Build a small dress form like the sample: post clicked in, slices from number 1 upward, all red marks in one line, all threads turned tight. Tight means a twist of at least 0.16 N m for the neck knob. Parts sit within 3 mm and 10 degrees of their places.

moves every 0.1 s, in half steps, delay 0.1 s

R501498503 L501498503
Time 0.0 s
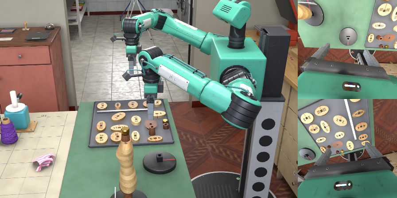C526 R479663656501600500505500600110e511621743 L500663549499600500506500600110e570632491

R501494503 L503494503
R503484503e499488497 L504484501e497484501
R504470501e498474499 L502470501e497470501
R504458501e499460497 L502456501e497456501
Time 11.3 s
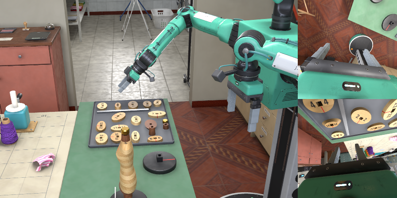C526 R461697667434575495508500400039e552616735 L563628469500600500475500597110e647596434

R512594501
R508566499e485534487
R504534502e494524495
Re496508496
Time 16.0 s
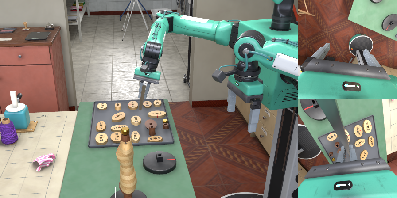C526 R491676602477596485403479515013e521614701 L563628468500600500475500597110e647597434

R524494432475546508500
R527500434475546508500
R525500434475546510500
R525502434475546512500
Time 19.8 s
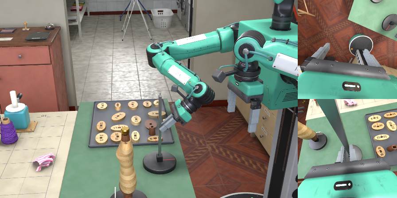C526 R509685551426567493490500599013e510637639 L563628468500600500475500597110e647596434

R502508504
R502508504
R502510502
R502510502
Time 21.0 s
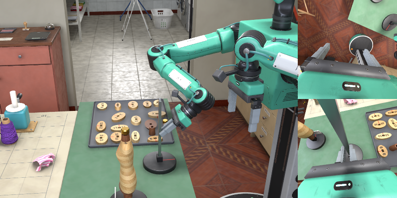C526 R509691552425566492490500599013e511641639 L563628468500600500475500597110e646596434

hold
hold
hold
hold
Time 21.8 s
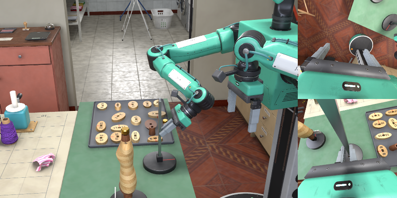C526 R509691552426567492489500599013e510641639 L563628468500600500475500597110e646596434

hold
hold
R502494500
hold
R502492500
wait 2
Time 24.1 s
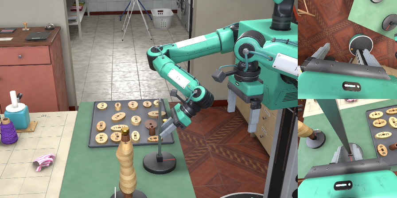C526 R510690551428569492489500599034e510641640 L563628468500600500475500597110e647596434

R558502549500500498500e500510520
R533512584500502496500e495508563
R497520611499502492500e495502607
R472524619501502492500e499496629
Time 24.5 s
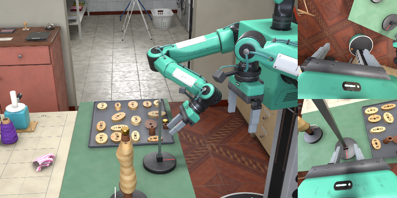C526 R519691560429570492490500599041e510643644 L563628468500600500475500597110e647596434

R460524622501502492500e510492638
R462526618501502492500e518486637
R464524615501502492500e528484638
R464526615501502492500e537482633
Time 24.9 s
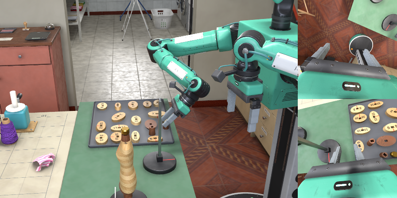C526 R512696585433574493491500600041e512641672 L563628468500600500475500597110e647596434

R461538606501504492500e542488619
R459552588e540496595
R464556555500502496500
R474550526500500498500
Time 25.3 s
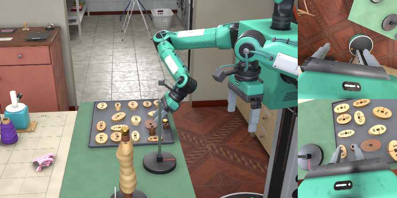C526 R504705606437577495492500600041e520639697 L563628468500600500475500597110e647596434

R487530507
hold
R502498500
hold
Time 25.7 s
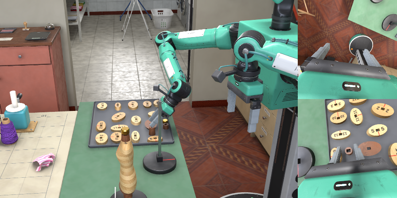C526 R500712609437578495492500600041e522641700 L563628468500600500475500597110e647596434

hold
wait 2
R502500500
hold
hold
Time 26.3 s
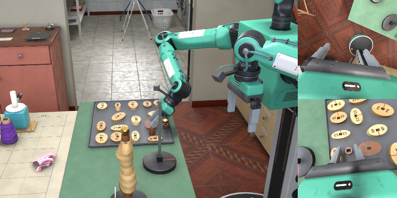C526 R500712609437578495492500600041e522641700 L563628468500600500475500597110e647596434

hold
R500516504
R501532506
R502540506
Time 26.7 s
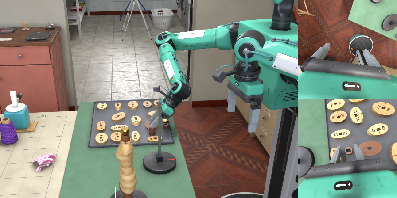C526 R500714609437578495493500600041e522642700 L563628468500600500475500597110e647596434

R500534502e499514492
R502520502
hold
R502500502
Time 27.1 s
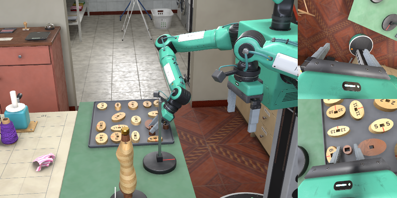C526 R500720609437578495492500600041e523645699 L563628468500600500475500597110e647596434

hold
hold
hold
R500498502500500500471
hold
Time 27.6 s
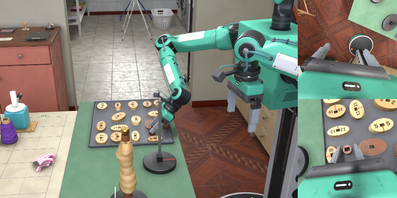C526 R500720609437578495492500600041e523646699 L563628468500600500475500597110e647596434

hold
R502498502
hold
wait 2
R502466500
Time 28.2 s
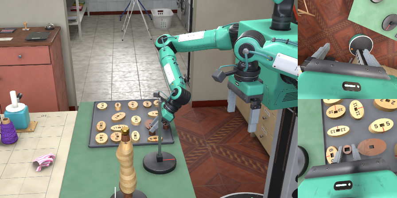C526 R500720609437578495492500600028e523645699 L563628468500600500475500597110e647596434

R502432498e495466506
R503400490e488450501
R504386478e481444488
R505380463e475448470
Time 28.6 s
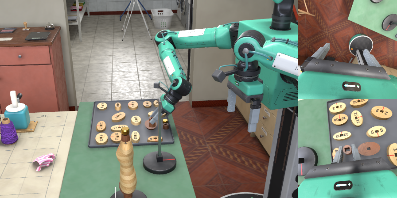C526 R500705608437578495492500600028e522640700 L563628468500600500475500597110e647596434

R506382451500498500500e472450458
R507384445e470444448
R507384445e471440440
R509386443
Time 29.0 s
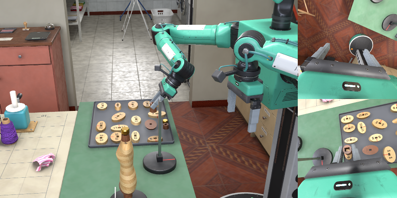C526 R501681597437578494491500600028e516628692 L563628468500600500475500597110e647596434

R509390439
R510396429500498498500e478442424
R511402421
R513410411500498500500
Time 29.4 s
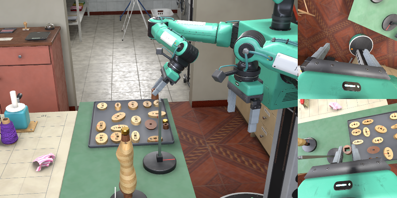C526 R503659583438578494491500600028e511616678 L563628468500600500475500597110e647596434

R512424403e489450395
R513440397500498500500e499430394
R513454397e505438397
R513468413498498500500e507468413
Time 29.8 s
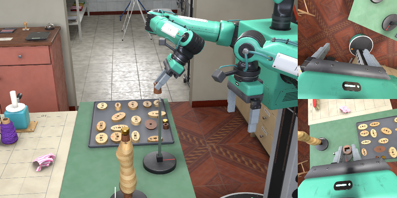C526 R505644562438579494490499599028e509604656 L563628468500600500475500597110e647596434

R511482437e505494435
R503492468e503498466
R501496492
hold
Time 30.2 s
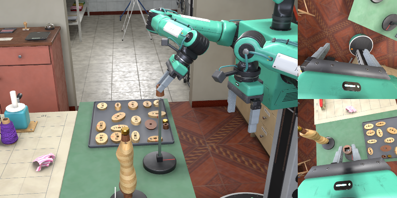C526 R507641550439579493489500599028e510599642 L563628468500600500475500597110e646596434

hold
hold
hold
R502508506
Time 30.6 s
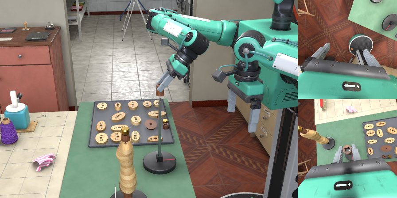C526 R507641550438579493489500599028e510599642 L563628468500600500475500597110e647596434

R503516510
R503514510
R502508506
R502508502
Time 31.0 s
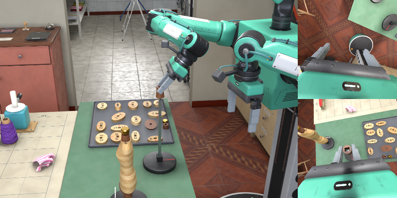C526 R507644551438578493489500599028e510600643 L563628468500600500475500597110e647596434

R502510502
R502512502
R502514504
R502516504
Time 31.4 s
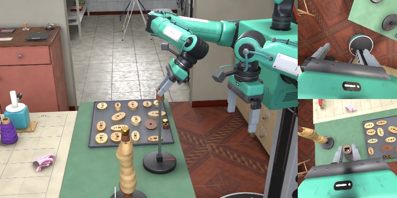C526 R507646551438579493489500599028e510602643 L563628468500600500475500597110e647596434

R500514504
R500508502
hold
hold
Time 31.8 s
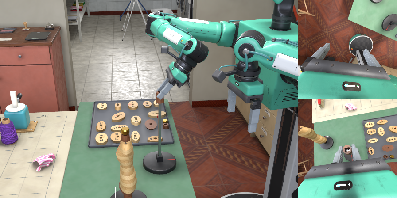C526 R507649551438579493489500599028e509603643 L563628468500600500475500597110e647596434

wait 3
R502498504
hold
hold
R502498504
hold
R502502504
R502526504
R502556502
R500584502e495546492
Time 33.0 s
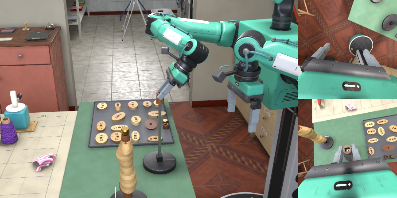C526 R507651552438578493489500599028e509605643 L563628468500600500475500597110e647596434

R500602502e495552492
R502612504e497558490
R502614504e497564490
R502614502e501566490
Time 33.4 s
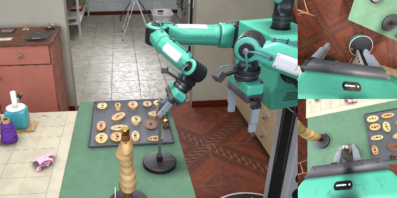C526 R507671551438578493489500599028e508615641 L563628468500600500475500597110e647596434

R502612502e503568490
R502608502e505562490
R502604504
R502582504
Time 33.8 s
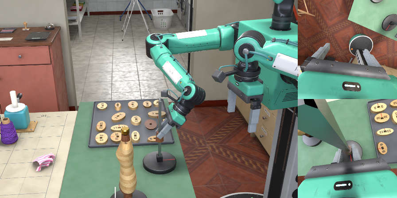C526 R507695551438579493489500599028e509629639 L563628468500600500475500597110e647596434

R502558504
R502530502
hold
hold
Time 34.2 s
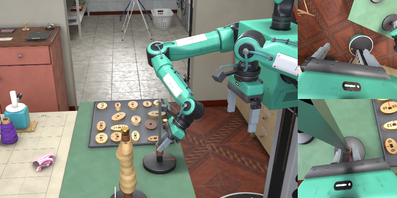C526 R507708551438579493489500599028e510637639 L563628468500600500475500597110e647596434

hold
R500500502
R500504502
R500506502
R502506502
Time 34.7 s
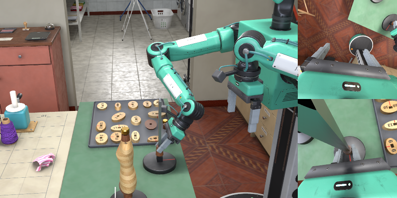C526 R507709551439579493489500599028e510638639 L563628468500600500475500597110e647596434

R502508502
R500508502e500500498
R500498502
hold
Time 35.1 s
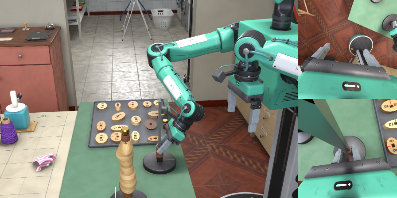C526 R507710551438578493489500599028e510638638 L563628468500600500475500597110e647596434

hold
hold
hold
hold
R502498504500500500511
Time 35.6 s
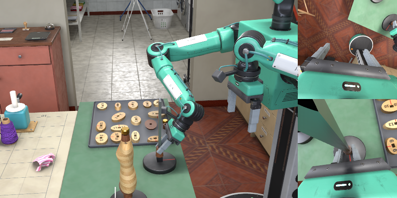C526 R507710551439579493489500599028e510638638 L563628468500600500475500597110e646596434

hold
hold
hold
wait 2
R527486506
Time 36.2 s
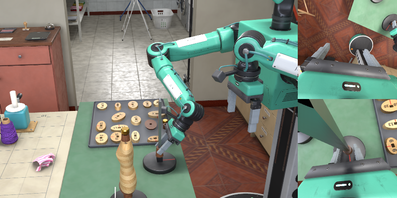C526 R507710552439579493489500599039e510638638 L563628468500600500475500597110e647596434

R553472514500504500530
R573468536500516502500
R577474560500530502500
R565484579500540500500e504518502
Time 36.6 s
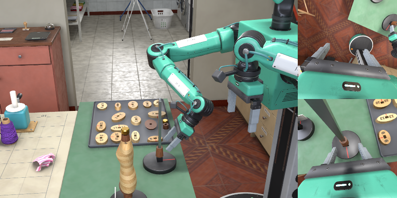C526 R518705556438578498496500600069e510638638 L563628468500600500475500597110e647596434

R544494591500548500500e498492504
R520502595502552502500e493472509
R504502592502554502500e491462513
R489502589502554500500e490454523
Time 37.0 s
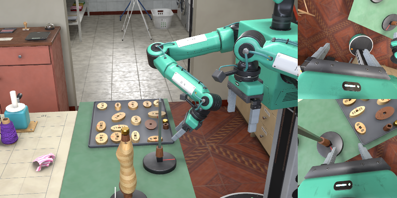C526 R526704574440578518529500596069e510638639 L563628468500600500475500597110e646596434

R479500588502554500500e491456533
R471500587500554500500e494472547
R465500587500554500500e495488565
R461500586502552500500e497478558
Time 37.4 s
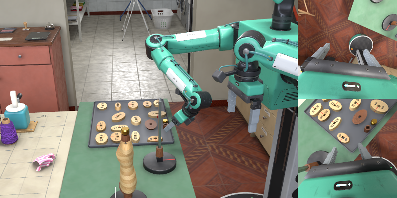C526 R521705592451578540563500578069e508630646 L563628468500600500475500597110e646596434

R457500584502552500500e499474558
R455500582502552502500e502486566
R455502582500552500500e506502574
R455502580500552500500e508502572
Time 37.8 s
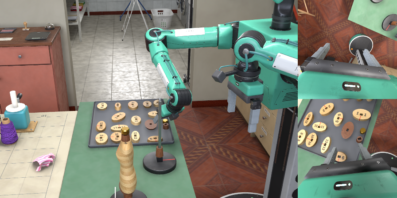C526 R512705609469577556587500549069e508626660 L563628468500600500475500597110e647596434

R455504580500550502500
R459518580502546502500e516528567
R464534575502540500500e521554564
R479546560500526500500e520556546
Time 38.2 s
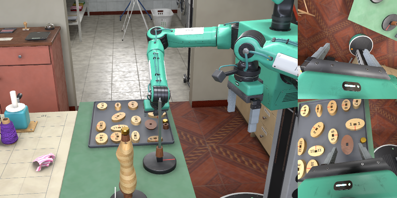C526 R502708625490577564599500516069e510629674 L563628468500600500475500597110e647596434

R491544537500512502500
R497528516
hold
hold
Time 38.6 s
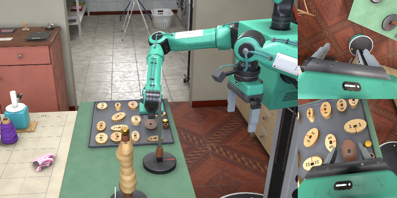C526 R500715631496576564600500507069e513637681 L563628468500600500475500597110e647596434

hold
hold
hold
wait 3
R504518502
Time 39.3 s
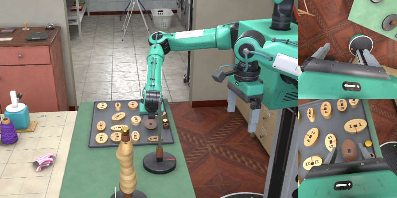C526 R500715631495576564600500507069e513637681 L563628468500600500475500597110e647596434

R506538501
R504546504
R500536504500498500500
R502522504
